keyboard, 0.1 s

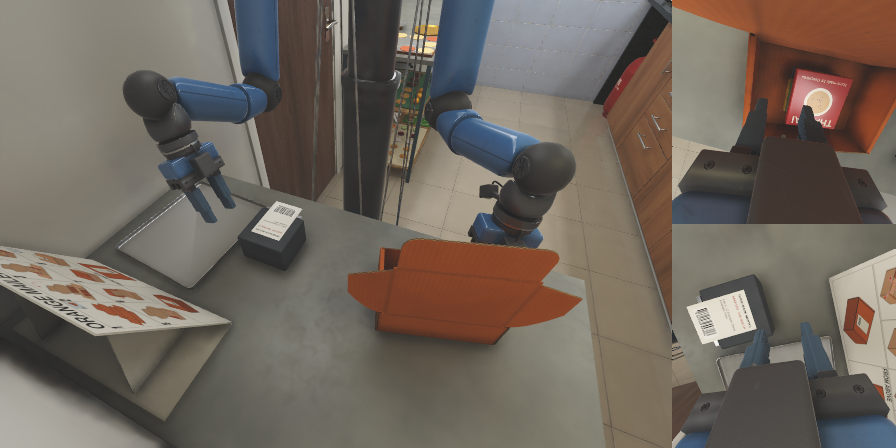R -242 422 440, 29 93 -24, -49 -7 -87, 40. L 263 491 325, -13 98 -16, -98 -11 13, 40. Base. Camera 610, -1 73 68, 100 2 0

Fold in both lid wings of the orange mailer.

B 0 3 0.3
